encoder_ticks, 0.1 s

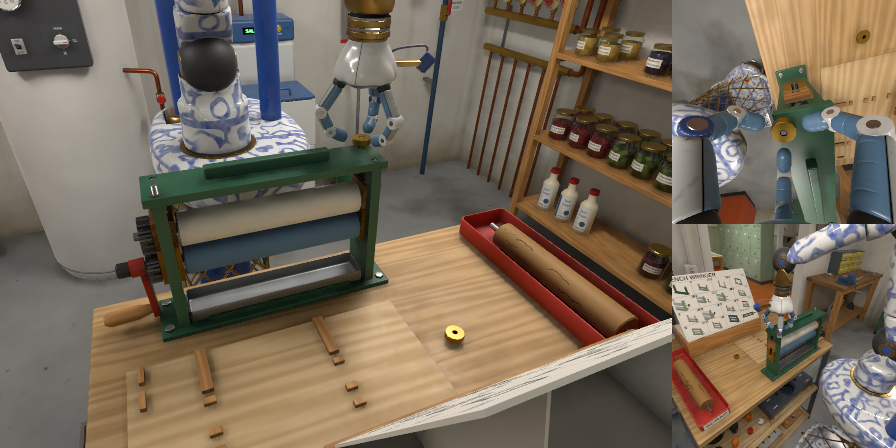R joints -1 9 29 112 -5 60 75, 398 173 250, -1 0 -100, 73 -69 0, 46, tips 0 -31 132, 27 15 132, -27 16 133. Torso joints 583. Base. Camera 987 -125 519, -77 34 -54, 39 92 2
2040,2149,2379,3325,1992,2735,2903,46,0,-31,132,27,15,132,-27,16,133,583,0,0,2048

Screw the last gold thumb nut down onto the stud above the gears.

2041,2158,2380,3260,1987,2794,2864,46,0,-31,132,28,14,132,-27,15,133,583,0,0,2048
